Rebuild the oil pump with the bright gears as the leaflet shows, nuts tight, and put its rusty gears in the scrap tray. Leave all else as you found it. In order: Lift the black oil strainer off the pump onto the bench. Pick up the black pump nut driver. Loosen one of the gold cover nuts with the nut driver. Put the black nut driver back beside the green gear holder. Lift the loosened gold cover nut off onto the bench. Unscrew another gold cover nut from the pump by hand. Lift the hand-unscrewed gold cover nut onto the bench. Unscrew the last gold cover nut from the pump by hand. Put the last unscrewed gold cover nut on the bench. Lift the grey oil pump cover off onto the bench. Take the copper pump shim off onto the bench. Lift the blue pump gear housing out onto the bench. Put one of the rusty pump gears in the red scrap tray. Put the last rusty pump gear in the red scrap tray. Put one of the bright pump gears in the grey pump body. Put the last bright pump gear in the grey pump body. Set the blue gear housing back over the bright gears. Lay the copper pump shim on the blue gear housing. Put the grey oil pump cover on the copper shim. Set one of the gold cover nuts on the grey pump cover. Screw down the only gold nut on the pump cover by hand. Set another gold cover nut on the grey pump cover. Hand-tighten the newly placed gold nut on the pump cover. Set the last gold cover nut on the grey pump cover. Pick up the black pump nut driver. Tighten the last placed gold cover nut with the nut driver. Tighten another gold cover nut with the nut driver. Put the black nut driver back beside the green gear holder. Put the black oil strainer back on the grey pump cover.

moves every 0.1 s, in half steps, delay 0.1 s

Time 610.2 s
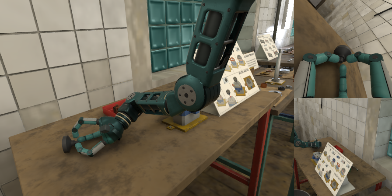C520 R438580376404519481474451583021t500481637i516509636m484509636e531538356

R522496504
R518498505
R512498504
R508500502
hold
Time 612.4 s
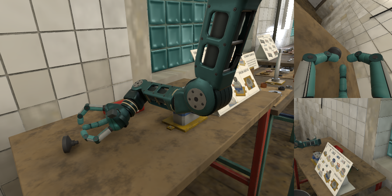C520 R443569377404519481474451583038t500472644i524514644m477514644e535539352

Rt500453504i543525504m457525504
Rt500471498
hold
hold
hold
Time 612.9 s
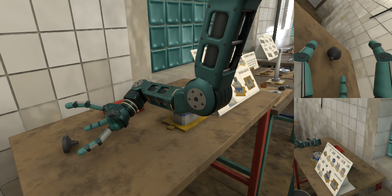C520 R443569377404519481474451583148t500416653i572542653m428542653e535539352

R498486504508500504500t500511500i496497500m504498500
R496472505517498508500t500514500i491495500m509495500
R495454506528494510500i490494500m509495500
R491442508538490513500t500506499i491495499m509495499
R487436506546488515500t500504499i491495499m509495499
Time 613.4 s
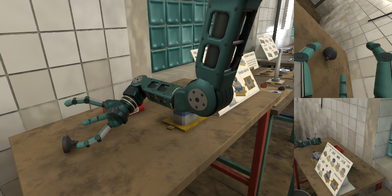C520 R442562378403517481474438575127t500430653i563536653m437537653e536539352

R485438503552486513500t500504500i491495500m509495500
R482446498556482511500t500505500i490494500m510494500
R479458495556478508500t500507500i489494500m511494500
R480472492556476503500t500508500i490494500m510494500
R480484489555478499500t500508500i490494500m510494500
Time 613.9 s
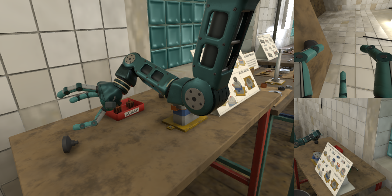C520 R438549378405519473473410534099t500438652i548528652m451528652e532538354

R480498489554476495500t500508500i490494500m510494500
R482506491554476490500t500508500i490494500m510494500
R485514496553474486500t500508500i490494500m510494500
R488522496552474484500t500510500i496498500m504497500
R491528501550474481500t500512500i496497500m505497500
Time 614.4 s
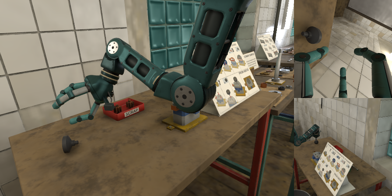C520 R433550375415540467464408482069t500451652i534520653m466520653e525536355

R495530503549474476500t500512500
R499530506547474473500t500503500i494496499m506496499
R500530507546474469500t500512497i481489494m519489494
R502530511544474465500t500501500i499499500m501499500
R502524511544474465500t500511498i492495497m508495497
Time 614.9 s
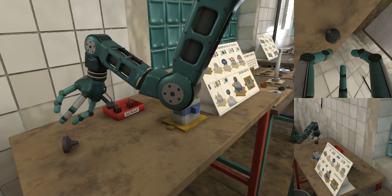C520 R433559377435571472456435438040t500466651i522513650m478513650e515534355

R502516511541476465500t500498502i510506503m490506503
R498508508539476461500t500498501i507504502
R491502501535474459500
R484498491532474459500
R479498480528476459500
